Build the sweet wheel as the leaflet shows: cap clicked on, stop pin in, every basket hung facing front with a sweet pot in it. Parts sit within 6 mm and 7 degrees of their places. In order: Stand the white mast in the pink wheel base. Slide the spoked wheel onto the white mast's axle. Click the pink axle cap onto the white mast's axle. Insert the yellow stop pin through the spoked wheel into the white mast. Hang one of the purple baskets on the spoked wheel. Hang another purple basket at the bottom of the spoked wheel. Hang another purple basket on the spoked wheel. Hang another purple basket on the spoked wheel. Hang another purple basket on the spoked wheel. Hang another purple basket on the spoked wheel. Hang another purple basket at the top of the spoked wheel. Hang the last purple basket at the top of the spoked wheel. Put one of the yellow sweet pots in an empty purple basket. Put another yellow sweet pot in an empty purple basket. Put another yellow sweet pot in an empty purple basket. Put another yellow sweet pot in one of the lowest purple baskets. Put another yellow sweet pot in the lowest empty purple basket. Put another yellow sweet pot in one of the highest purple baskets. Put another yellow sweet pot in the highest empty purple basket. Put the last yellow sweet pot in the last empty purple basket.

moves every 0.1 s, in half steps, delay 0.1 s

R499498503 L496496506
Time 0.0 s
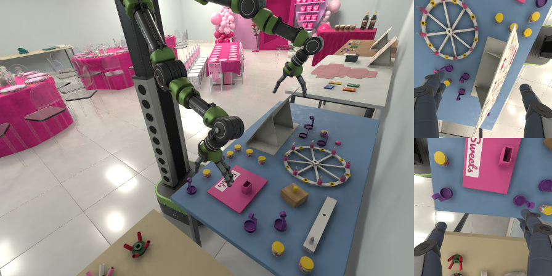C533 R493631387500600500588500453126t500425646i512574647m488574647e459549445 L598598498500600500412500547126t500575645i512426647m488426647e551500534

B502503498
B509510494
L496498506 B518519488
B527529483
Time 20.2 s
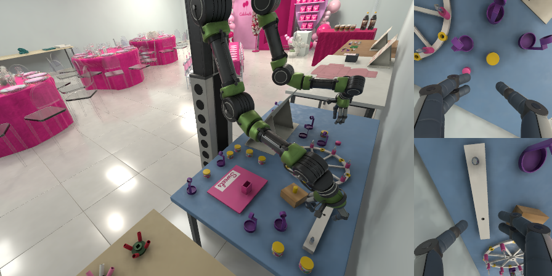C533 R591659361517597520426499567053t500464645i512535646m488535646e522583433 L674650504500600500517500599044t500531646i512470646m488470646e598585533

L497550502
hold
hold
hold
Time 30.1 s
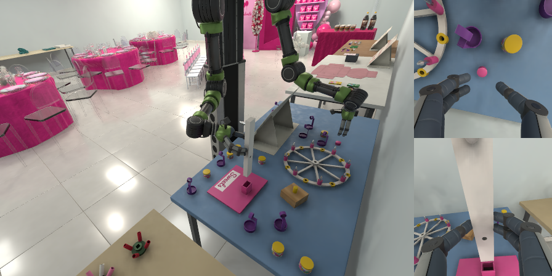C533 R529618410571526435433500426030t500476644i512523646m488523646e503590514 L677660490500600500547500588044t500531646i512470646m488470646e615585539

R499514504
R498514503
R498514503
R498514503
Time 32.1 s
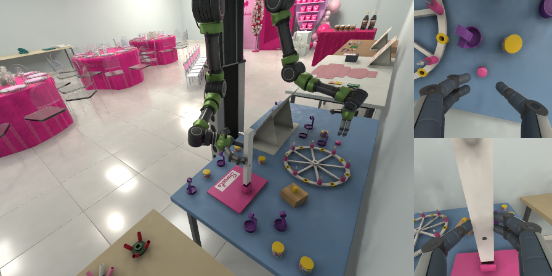C533 R528630410571525434432500427030t500476644i512523646m488523646e503591512 L677660490500600500547500588044t500531646i512470646m488470646e615585539

R499514502
R499514502
R500514503
R500516503
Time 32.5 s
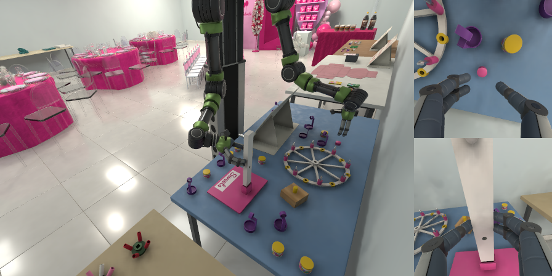C533 R528633410571525434432500426030t500476644i512523646m488523646e502591512 L677660490500600500547500588044t500531646i512470646m488470646e615585539

R500516503
R499516502
R499514502
R499514502
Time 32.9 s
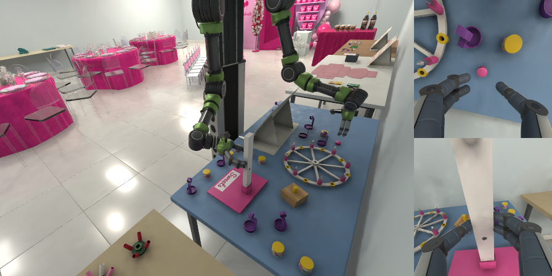C533 R528635410571525434432500426030t500476644i512523646m488523646e502591511 L677660490500600500547500588044t500531646i512470646m488470646e615585539

R499514502
R499516502
R499514502
R499514502
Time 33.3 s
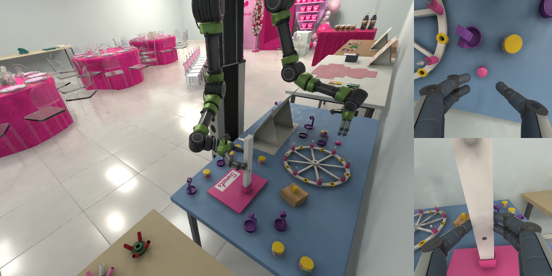C533 R528638410571525434432500426030t500476644i512523646m488523646e502591510 L677660490500600500547500588044t500531646i512470646m488470646e615585539

R499514502
R499514502
R499514502
R500514503
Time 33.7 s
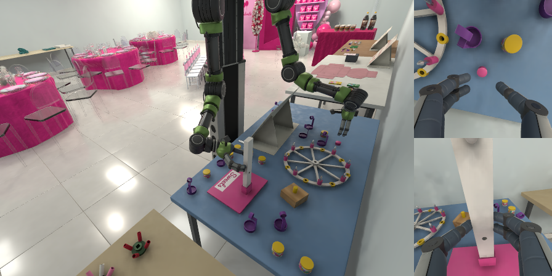C533 R528640410571525434432500426030t500476644i512523646m488523646e502591509 L677660490500600500547500588044t500531646i512470646m488470646e615585539

R500514503
R500514503
R499514502
R499510502
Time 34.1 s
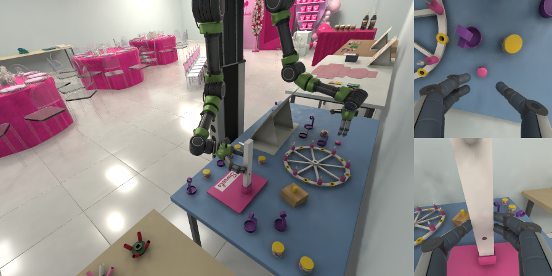C533 R528643410571525434432500426030t500476644i512523646m488523646e501591508 L677660490500600500547500588044t500531646i512470646m488470646e615585539

hold
hold
hold
R499502502t500515496i500486496m500486496
Rt500505499i500495499m500495499
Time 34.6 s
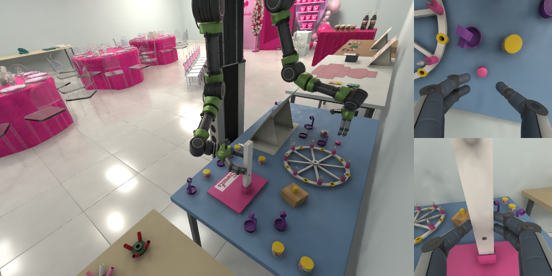C533 R528644410571525434432499426031t500475645i512523646m488523646e501591507 L677660490500600500547500588044t500531646i512470646m488470646e615585539

Rt500499500i500501500m500501500
R500500503t500498500i500502500m500502500
Rt500497500i500503500m500503500
Rt500496500i500504500m500504500
Rt500492500i500509500m500509500
hold
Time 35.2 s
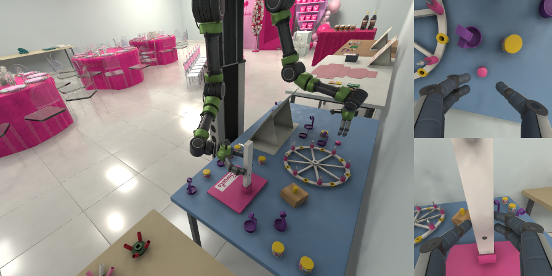C533 R528645410571525434432500426038t500472645i512527646m488527646e501591507 L677660490500600500547500588044t500531646i512470646m488470646e615585539

Ri500506500
hold
R498498503t500498500
R489496512
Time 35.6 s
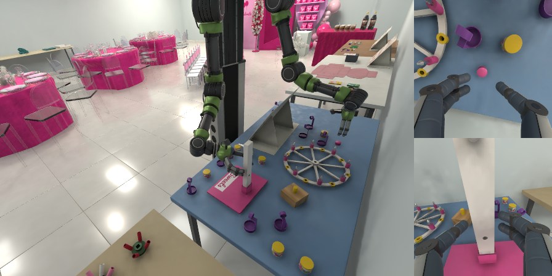C533 R528644410571525434432500426052t500465645i512534646m488534646e501591507 L677660490500600500547500588044t500531646i512470646m488470646e615585539

R476492522
R463486535499500502500
R456484547499498504500
R464488553495490519500
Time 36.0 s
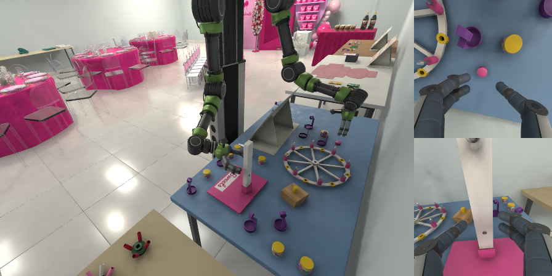C533 R525643414571525434432499426053t500464645i512534646m488534646e502591509 L677660490500600500547500588044t500531646i512470646m488470646e615585539

R478498559493482532500t500496500i500505500m500505500
R497508566492470547500t500487500i500513500m500514500
R513516573493460552500t500480500i500521500m500521500
R525518577492452554500t500481500i500519500m500519500
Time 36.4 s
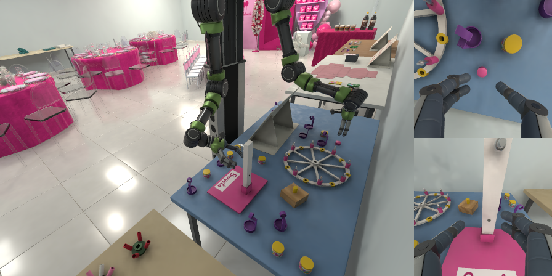C533 R522643423572535440441486420069t500456645i512542647m488543647e505590514 L677660490500600500547500588044t500531646i512470646m488470646e615585539

R531520574488448552500
R540518566486442547500
R546516555482440544500
R553512543480438540500
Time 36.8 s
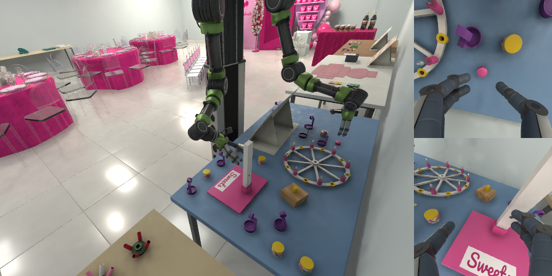C533 R527647434574552458471469410100t500441645i512558647m488558647e506590520 L677660490500600500547500588044t500531646i512470646m488470646e615585539

R557508534476436537500
R562506525475436533500
R562504517473434529500
R564504511472434527500
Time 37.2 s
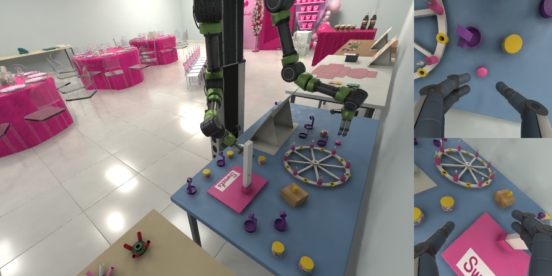C533 R536649439574563476509455411100t500441645i512558647m488558646e502589522 L677660490500600500547500588044t500531646i512470646m488470646e615585539

R567502508472434527500
R569500505472432527500
R570500503472432524500
R573498500473432522500
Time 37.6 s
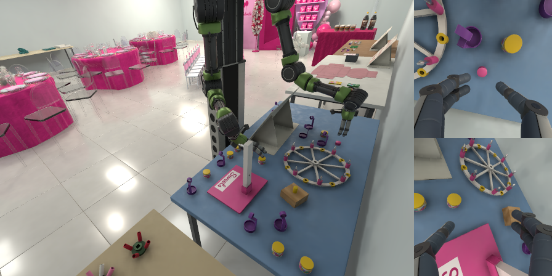C533 R546650441570571492545447428100t500441645i512558647m488558646e498590518 L677660490500600500547500588044t500531646i512470646m488470646e615585539

R574498501475432523500
R578496499476432522500
R580496498477430523500
R584496496480430523500
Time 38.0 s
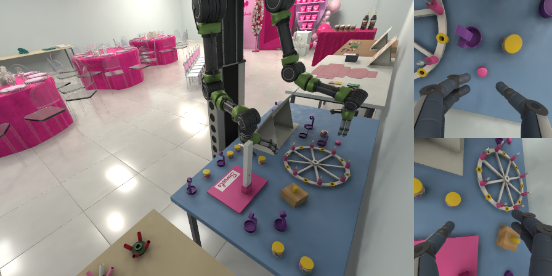C533 R558650441561579506573447457100t500441645i512558647m488558646e499591509 L677660490500600500547500588044t500531646i512470646m488470646e615585539

R586494496483430525500
R589492495485432526500
R588492494487434527500
R574492496490446523500
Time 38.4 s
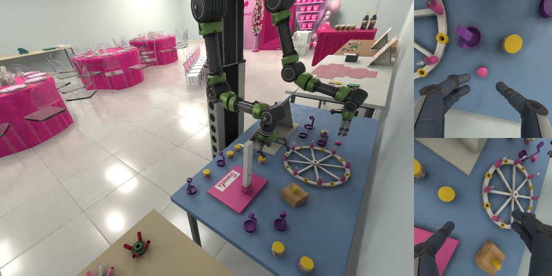C533 R570649440545587518589455492100t500441645i512558647m488558646e506590498 L677660490500600500547500588044t500531646i512470646m488470646e615585539

R558492496492458517500
hold
R517496501
R504498501499496502500
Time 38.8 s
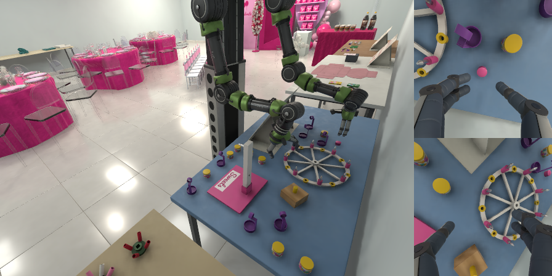C533 R579649440533592523592464514100t500441645i512558647m488558646e515589491 L677660490500600500547500588044t500531646i512470646m488470646e615585539

hold
hold
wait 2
L500508500
R499498502 L500522500
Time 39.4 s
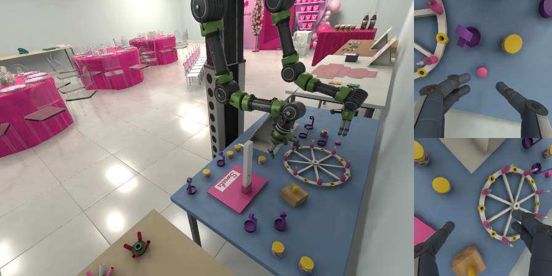C533 R579649440532592523592464515100t500441645i512558647m488558646e516588490 L677660490500600500547500588044t500531646i512470646m488470646e615585539

L502546501
L502564501
L502568501
L499560502
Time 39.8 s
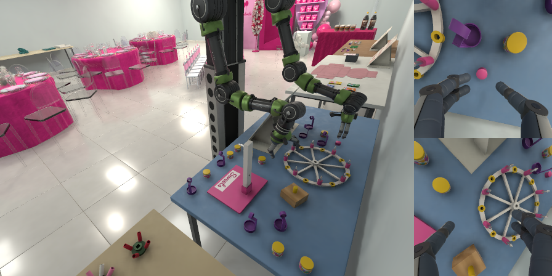C533 R579649440532592523592464515100t500441645i512558647m488558646e516588490 L677665490500600500547500588044t500531646i512470646m488470646e616584538

L499548502
L497540500
L497532500
L497526500
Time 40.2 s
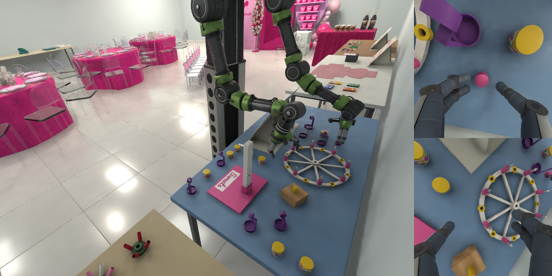C533 R579649440532592523592464515100t500441645i512558647m488558646e516588490 L678674490500600500547500588044t500531646i512470646m488470646e619582535

L499518502
hold
hold
Lt500496500i500504500m500504500
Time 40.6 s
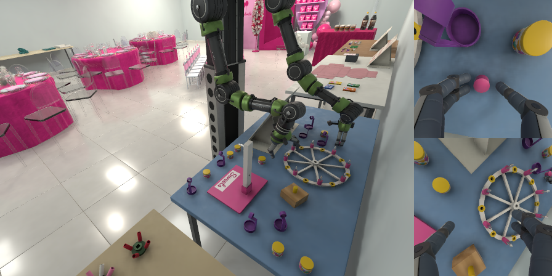C533 R579649440532592523592464515100t500441645i512558647m488558646e516588490 L677678490500600500547500588044t500531646i512470646m488470646e620581533

Lt500495500
Lt500495500i500504500m500504500
Lt500495500i500504500m500504500
Lt500495500i500504500m500504500
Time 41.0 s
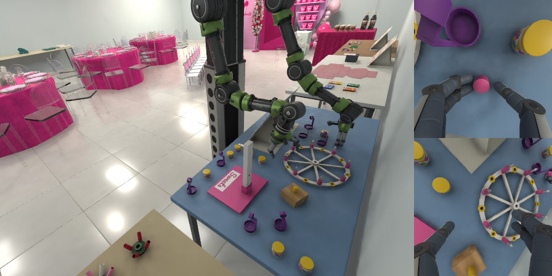C533 R579649440532592523592464515100t500441645i512558647m488558646e516588490 L678678490500600500547500588036t500527646i512474646m488474646e620581533

Lt500495500i500504500m500504500
Lt500495500i500504500m500504500
Lt500495500i500504500m500504500
Lt500495500i500504500m500504500
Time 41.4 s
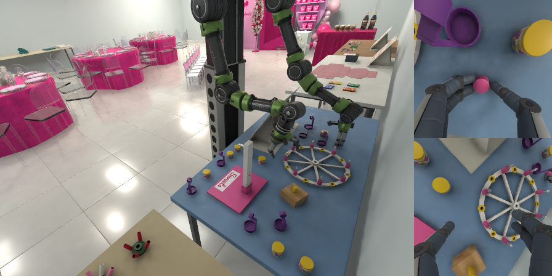C533 R579649440532592523592464515100t500441645i512558647m488558646e516588490 L678678490500600500547500588026t500521646i512478646m488478646e620581533

Lt500499500i500504500m500504500
Lt500496498i500502499m500502499
Lt500487494i500509497m500509497
Lt500478490i500515494m500514494
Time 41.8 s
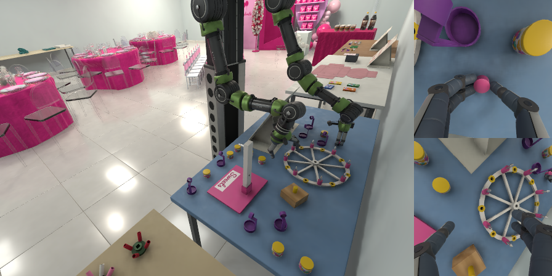C533 R579649440532592523592464515100t500441645i512558647m488558646e516588490 L678678490500600500547500588021t500519645i512480646m488481646e620581533

Lt500478490i500517494m500517494
Li500518493
Lm500518493
hold
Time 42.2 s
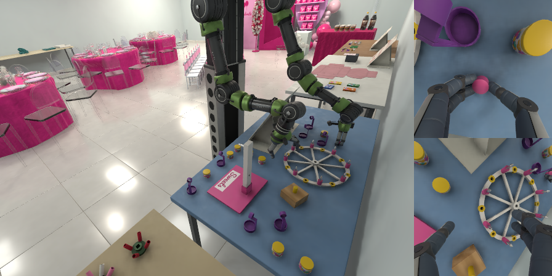C533 R579649440532592523592464515100t500441645i512558647m488558646e516588490 L678678490500600500547500588017t500515644i512481646m488481646e620581533

hold
L499484502
L497468498498498499500
L490448487494490491500
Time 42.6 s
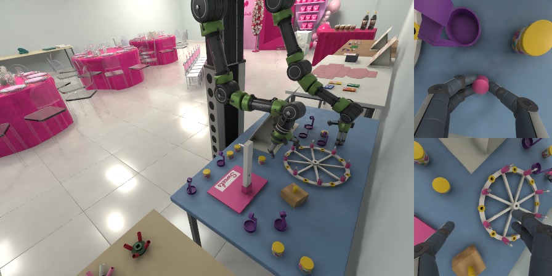C533 R579649440532592523592464515100t500441645i512558647m488558646e516588490 L678677490500600500547500588017t500515644i512481646m488481646e620581533

L479432471491480483500
L462412444478472476500
L449398418468468473500
L436388399455468473500t500482492
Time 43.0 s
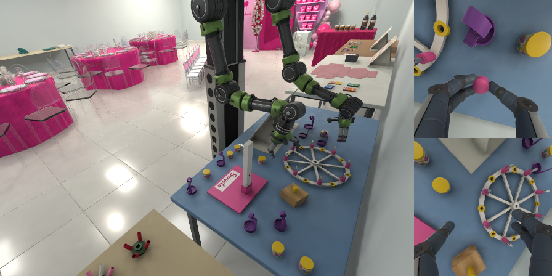C533 R579649440532592523592464515100t500441645i512558647m488558646e516588490 L675667484509599494539502592017t500515644i512481646m488481646e615584537

L430384391447472474500
L426386393438476475500
L426392399433480476500
L429402405430482477500
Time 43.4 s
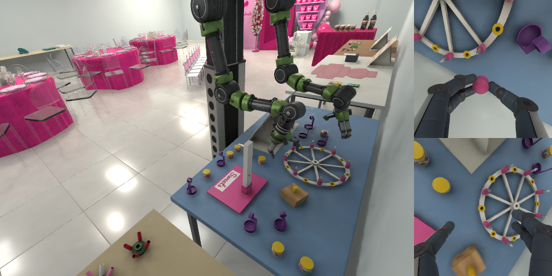C533 R579649440532592523592464515100t500441645i512558647m488558646e516588490 L665649467526592470526523594017t500515644i512481646m488481646e606587543

L431410412428486475500
L432418421427488477500
L433422426427490477500
L434424432426492481500
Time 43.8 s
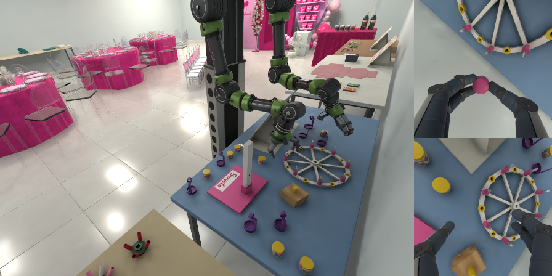C533 R579649440532592523592464515100t500441645i512558647m488558646e516588490 L655635453540571442524553582017t500515644i512481646m488481646e599590551

L434426435425492483500
L435430440427494487500
L437434447429496491500
L448446460442500494500
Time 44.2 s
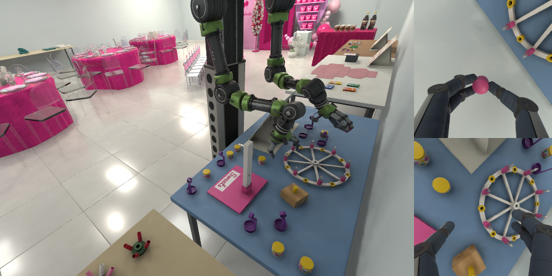C533 R579649440532592523592464515100t500441645i512558647m488558646e516588490 L646624442549541423527577558017t500515644i512481646m488481646e595591559

L459460471457502497500
L474476485474502498500
hold
hold
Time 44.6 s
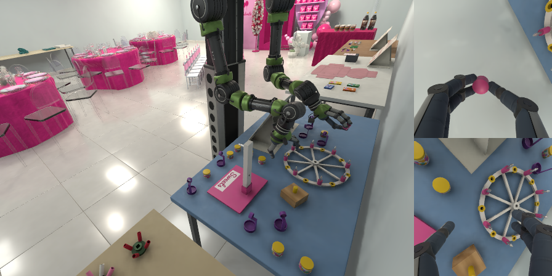C533 R579649440532592523592464515100t500441645i512558647m488558646e516588490 L640617437549521416528588539017t500515644i512481646m488481646e594591563

hold
hold
B500500501
B499504510
B498511526
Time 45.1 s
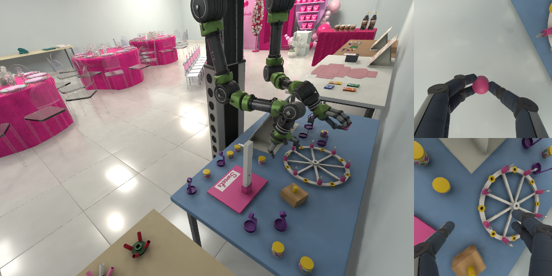C533 R579649440532592523592464515100t500441645i512558647m488558646e516588490 L639617437549520415529588538017t500515644i512481646m488481646e594591563

B497518544
Lt500483493i500518493 B496523557
L506498508499500502500 B494526564
L502498504 B494527565
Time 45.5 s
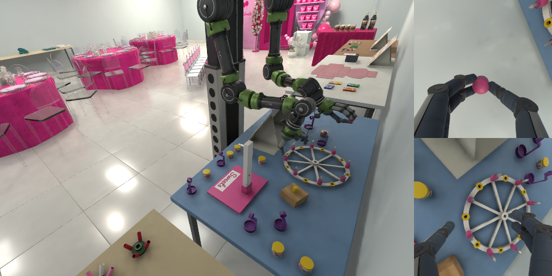C533 R596649449530592527590464525100t500441645i512558647m488558646e528588493 L656617454558520421525588541017t500515644i512481646m488481646e597591574

B495524560
B496519548
B497512532
hold
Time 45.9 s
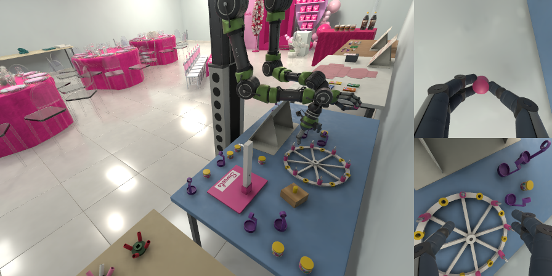C533 R620649470524592531585465540100t500441645i512558647m488558646e545588500 L679617484571520432517588544017t500516644i512481646m488482646e599591592

hold
hold
hold
hold
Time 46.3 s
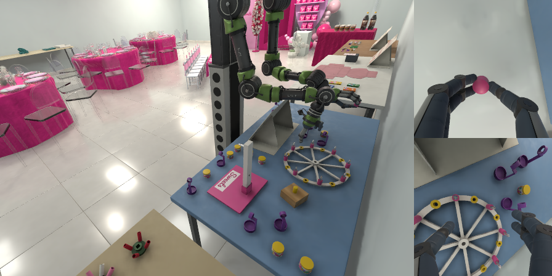C533 R622649472524592532584464542100t500441645i512558647m488558646e547588501 L680617487572520434516588544017t500516644i512481646m488482646e599591594

hold
hold
hold
hold
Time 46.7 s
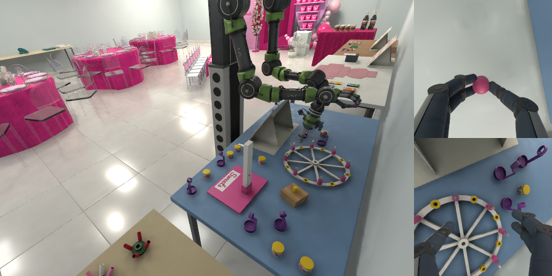C533 R623649472524592531584464542100t500441645i512558647m488558646e547588501 L681617488572520434516588544017t500516644i512481646m488482646e599591594

R499500498
R501502492496496501500
R503506480491492504500
R510512459480484509500
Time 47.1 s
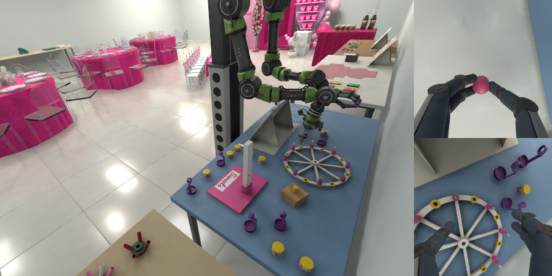C533 R623649471523592531583464542100t500441645i512558647m488558646e547588501 L680617487572520434516588544017t500516644i512481646m488482646e599591594

R515520438470474513500
R519530419461466518500
R520534410456458521500
R517536417458456520500
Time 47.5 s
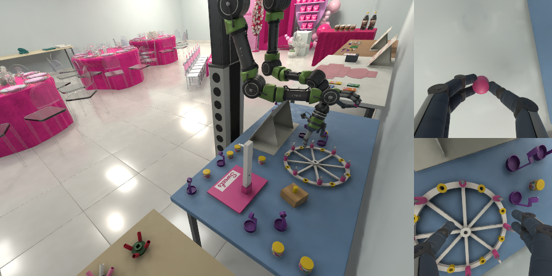C533 R624652463515596522580475555100t500441645i512558647m488558646e553587498 L681617487572520434516588544017t500516644i512481646m488482646e599591594

R515536431462456519500
R508534453473466514500
R503530473482478510500
R499522488
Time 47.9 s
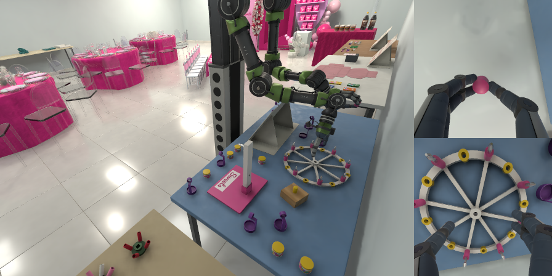C533 R627658451502600504567496574100t500441645i512558647m488558646e560584496 L681617487572520434516588544017t500516644i512481646m488482646e599591594

hold
Lt500483494i500519492m500518492
hold
hold
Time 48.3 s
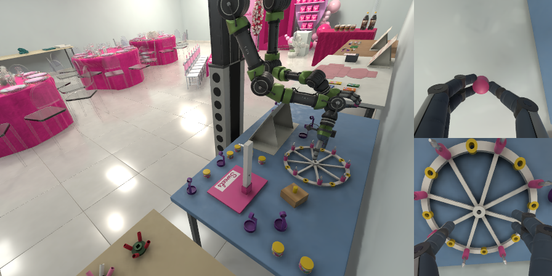C533 R627661449499600500563500577100t500441645i512558647m488558646e561583496 L681617487572520434516588544017t500516644i512482646m488482646e599591594

R500510503499500498500 Lt500481492i500516493m500516494
R501522504
R501544504
R501560504
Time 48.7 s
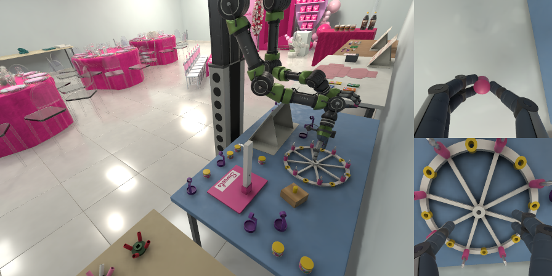C533 R627662450500600500563500577100t500441645i512558647m488558646e561583496 L681617487572520434516588544017t500517645i512483645m488484645e599591594

R500564503
R500558503
R500546503
R498538501
